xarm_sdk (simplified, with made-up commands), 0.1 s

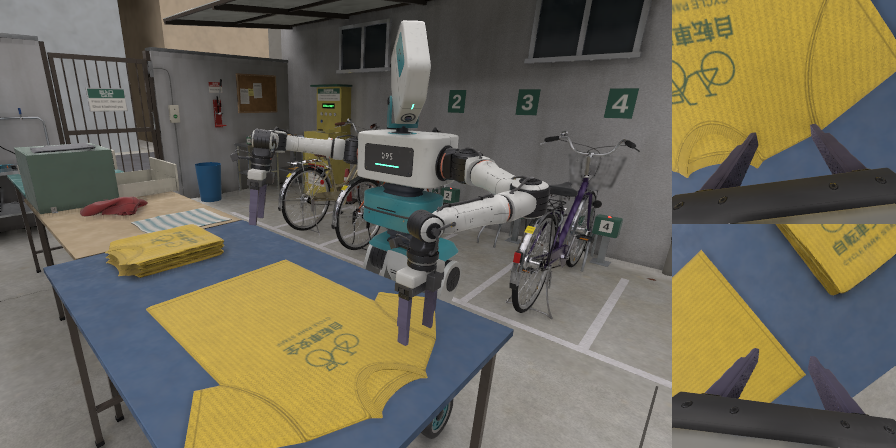R 514 -254 185, 12 -5 -99, -75 -66 -5, 84. L 509 382 50, 0 0 -100, -100 1 0, 90. Base. Camera 1197 789 567, -68 -67 -31, -70 71 1
right.set_servo_cartesian([514.2, -253.6, 185.3, -176.8, -6.6, -49.0])
right.set_gripper_position(561)
left.set_servo_cartesian([509.3, 381.6, 50.0, -179.9, -0.1, -90.6])
left.set_gripper_position(596)
base.move(0.0, 0.0, 0.0)

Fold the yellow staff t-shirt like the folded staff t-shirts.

right.set_servo_cartesian([512.1, -247.0, 162.3, -176.6, -5.0, -56.5])
right.set_gripper_position(528)
left.set_servo_cartesian([509.3, 381.6, 46.0, -180.0, -0.2, -90.6])
left.set_gripper_position(569)
